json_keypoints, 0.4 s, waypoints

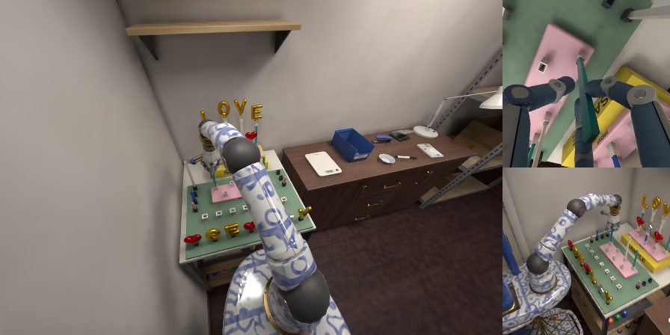R 645 181 197, 6 9 -99, 100 0 6, 14, tips 0 -23 146, 11 1 142, -11 1 141. Base. Head -14 45. Camera 18 131 814, 69 -17 -71, -24 -97 0
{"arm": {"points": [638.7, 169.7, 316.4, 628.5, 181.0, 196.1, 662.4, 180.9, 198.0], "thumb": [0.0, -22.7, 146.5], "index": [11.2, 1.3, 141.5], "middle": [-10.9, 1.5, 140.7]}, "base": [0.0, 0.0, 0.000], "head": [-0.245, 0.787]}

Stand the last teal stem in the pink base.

{"arm": {"points": [640.3, 169.8, 291.1, 636.5, 180.9, 171.2, 656.7, 181.0, 172.3], "thumb": [0.0, -22.9, 146.5], "index": [-4.6, 0.2, 134.0], "middle": [3.5, 0.4, 133.5]}, "base": [0.3, 0.5, 0.000]}
